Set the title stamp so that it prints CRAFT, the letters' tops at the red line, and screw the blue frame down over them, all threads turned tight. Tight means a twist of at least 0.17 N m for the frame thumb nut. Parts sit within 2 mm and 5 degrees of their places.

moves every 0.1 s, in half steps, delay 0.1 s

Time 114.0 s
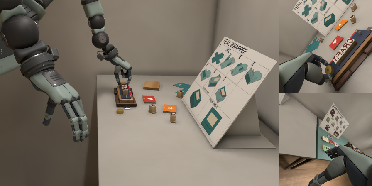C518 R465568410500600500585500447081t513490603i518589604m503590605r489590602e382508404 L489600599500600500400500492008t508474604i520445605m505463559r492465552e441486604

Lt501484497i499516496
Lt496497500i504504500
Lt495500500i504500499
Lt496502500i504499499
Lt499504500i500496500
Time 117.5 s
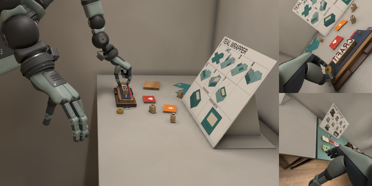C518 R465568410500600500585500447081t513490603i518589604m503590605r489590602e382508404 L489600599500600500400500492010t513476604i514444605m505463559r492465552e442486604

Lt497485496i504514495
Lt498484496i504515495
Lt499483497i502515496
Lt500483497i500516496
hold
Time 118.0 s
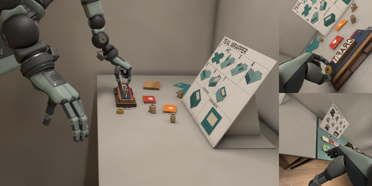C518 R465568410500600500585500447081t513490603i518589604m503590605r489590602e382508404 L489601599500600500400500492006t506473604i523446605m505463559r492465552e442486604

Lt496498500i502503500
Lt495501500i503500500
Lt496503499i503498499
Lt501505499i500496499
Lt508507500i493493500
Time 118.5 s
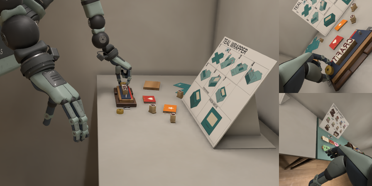C518 R465568410500600500585500447081t513490603i518589604m503590605r489590602e382508404 L489601599500600500400500492005t499473604i527447605m505463559r492465552e442486604

Lt513507500i487493500
Lt514505500i486496500
Lt509499499i492502499
Lt504491498i497510498
Lt501485497i501515497
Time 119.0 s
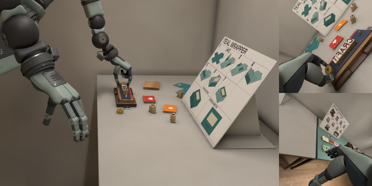C518 R465568410500600500585500447081t513490603i518589604m503590605r489590602e382508404 L489601599500600500400500492014t515478603i513441605m505463559r492465552e442486604

Lt497486497i502515497
Li503514497
hold
Lt498486497i504514496
Lt498486496i504515495
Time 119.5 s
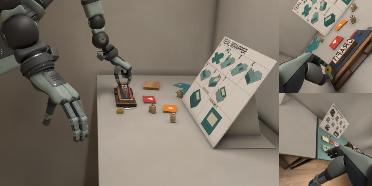C518 R465568410500600500585500447081t513490603i518589604m503590605r489590602e382508404 L489600599500600500400500492010t513476604i514444605m505463559r492465552e442486604

Lt497485496
Lt498484496i502516495
Lt500483497
Lt501483497i500516496
Lt496497500i503504500
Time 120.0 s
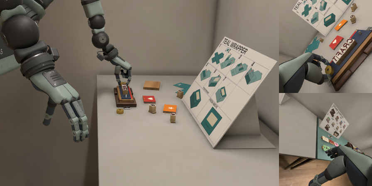C518 R465568410500600500585500447081t513490603i518589604m503590605r489590602e382508404 L489600599500600500400500492006t505473604i523447605m505463559r492465552e442486604

Lt496500500i504501500
Lt495502500i503499499
Lt499504500i501497499
Lt504506500i495494500
Lt512507500i489493500
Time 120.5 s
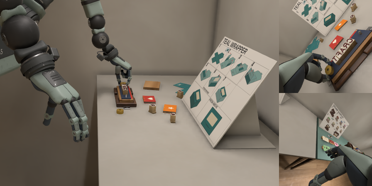C518 R465568410500600500585500447081t513490603i518589604m503590605r489590602e382508404 L489601599500600500400500492007t500474604i527446605m505463559r492465552e442486604

Lt515506500i486495500
Lt512501500i490499500
Lt506494498i496506499
Lt502487497i500513498
Lt500485496i501516496
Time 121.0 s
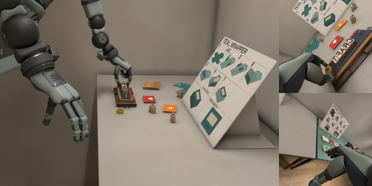C518 R465568410500600500585500447081t513490603i518589604m503590605r489590602e382508404 L489601599500600500400500492012t515477604i513443605m505463559r492465552e442486604

Lt497487497i502514497
Li503514496
Lt497487497i504514496
Lt497486496
Lt497485496i503515495
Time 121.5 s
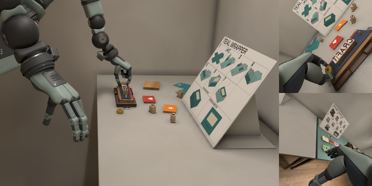C518 R465568410500600500585500447081t513490603i518589604m503590605r489590602e382508404 L489600599500600500400500492010t513476604i515444605m505463559r492465552e442486604

Lt497484496i503515495
Lt498483497i502516496
hold
Lt502484497i498516496
Lt496498499i504502499
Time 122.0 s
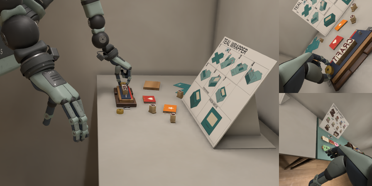C518 R465568410500600500585500447081t513490603i518589604m503590605r489590602e382508404 L489600599500600500400500492005t504472604i523447606m505463559r492465552e442486604

Lt495501499i505500499
Lt496503500i503498499
Lt502506500i498495500
Lt508507500i491493500
Lt514506500i486494500
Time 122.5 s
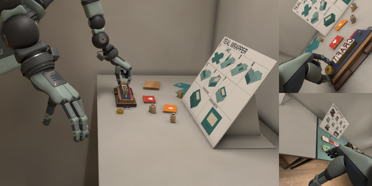C518 R465568410500600500585500447081t513490603i518589604m503590605r489590602e382508404 L489601599500600500400500492009t501475604i526445605m505463559r492465552e442486604

Lt513503500i487497500
Lt508497499i493503499
Lt504490498i499511498
Lt501485497i502516497
Lt498487497
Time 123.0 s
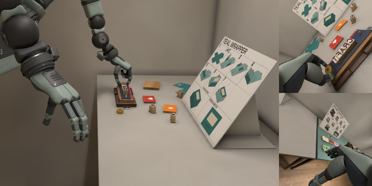C518 R465568410500600500585500447081t513490603i518589604m503590605r489590602e382508404 L489601599500600500400500492011t515476603i513444605m505463559r492465552e442486604

Lt497487497
Li503514496
Lt497486496
Lt497485496i504515495
Li503515495
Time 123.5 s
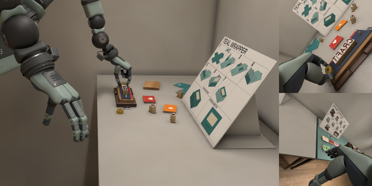C518 R465568410500600500585500447081t513490603i518589604m503590605r489590602e382508404 L489600599500600500400500492009t512475604i515444606m505463559r492465552e442486604

Lt498484496i503516495
Lt500483497
Li499516495
Lt496497500i502503500
Lt496500500i504500500
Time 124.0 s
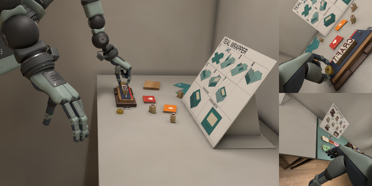C518 R465568410500600500585500447081t513490603i518589604m503590605r489590602e382508404 L489600599500600500400500492004t504471604i525448605m505463559r492465552e442486604

Lt496502500i504499500
Lt499504500i500497500
Lt506507500i494494500
Lt512507500i488493500
Lt514506500i486495500
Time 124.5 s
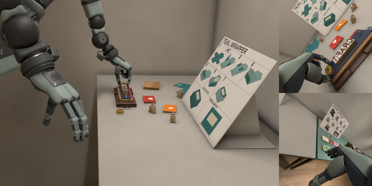C518 R465568410500600500585500447081t513490603i518589604m503590605r489590602e382508404 L489601599500600500400500492010t503476604i524443606m505463559r492465552e442486604

Lt510500499i490500499
Lt505493498i496508498
Lt502486497i501515497
Lt501485497i502515497
Lt498487497i503514497
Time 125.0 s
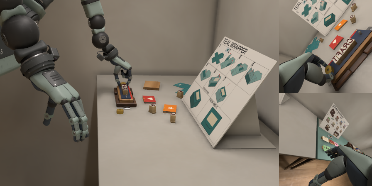C518 R465568410500600500585500447081t513490603i518589604m503590605r489590602e382508404 L489601599500600500400500492010t515476604i513444605m505463559r492465552e442486604

Lt497487496i503514496
Lt497487496i504514496
Lt497486496
Lt497485496i503515495
Lt498484496i502516495
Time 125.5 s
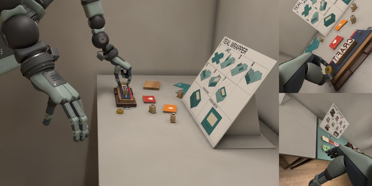C518 R465568410500600500585500447081t513490603i518589604m503590605r489590602e382508404 L489600599500600500400500492009t511475604i517444606m505463559r492465552e442486604

Lt499484497i502516495
Lt501484497
Lt503484497i498515495
Lt496499500i503501500
Lt495502500i504498500
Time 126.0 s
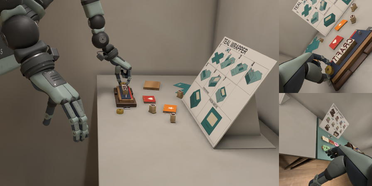C518 R465568410500600500585500447081t513490603i518589604m503590605r489590602e382508404 L489601599500600500400500492003t503471604i525449605m505463559r492465552e442486604

Lt497504500i502497500
Lt503506500i496494500
Lt510507500i490493500
Lt515506500i486494500
Lt512503500i488499500
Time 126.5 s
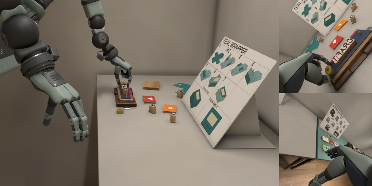C518 R465568410500600500585500447081t513490603i518589604m503590605r489590602e382508404 L489601599500600500400500492013t506477604i521442605m505463559r492465552e442486604

Lt507496499i494505499
Lt502489498i499512498
Lt501485497i502516497
Lt497487497
Li503514496
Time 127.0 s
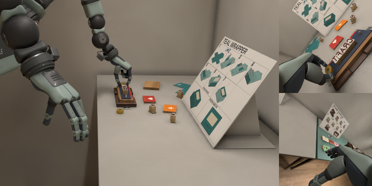C518 R465568410500600500585500447081t513490603i518589604m503590605r489590602e382508404 L489601599500600500400500492010t515476604i513444605m505463559r492465552e442486604

Lt497486496
Li504514495
Lt498485496i504515495
Lt498484496
Lt499483497i502515496
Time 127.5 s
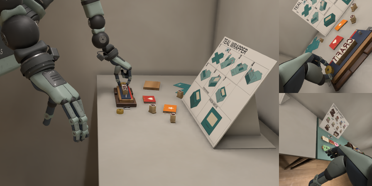C518 R465568410500600500585500447081t513490603i518589604m503590605r489590602e382508404 L489601599500600500400500492009t510475604i519445605m505463559r492465552e442486604

Lt500483497i500516496
hold
Lt496498499i503503499
Lt495501499i504500499
Lt496502500i504499500
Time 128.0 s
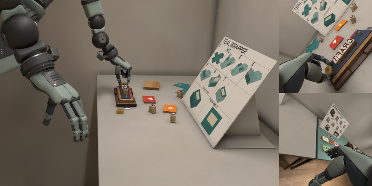C518 R465568410500600500585500447081t513490603i518589604m503590605r489590602e382508404 L489600599500600500400500492004t502472604i526448606m505463559r492465552e442486604

Lt500505500i499496500
Lt507507500i492493500
Lt514507500i487493500
Lt514505500i487496500
Lt509499499i492502499
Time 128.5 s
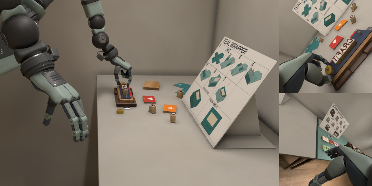C518 R465568410500600500585500447081t513490603i518589604m503590605r489590602e382508404 L489601599500600500400500492015t509479604i518441605m505463559r492465552e442486604

Lt504491498i497510498
Lt501485497i501515497
Lt497486497i502515497
hold
Li503514496
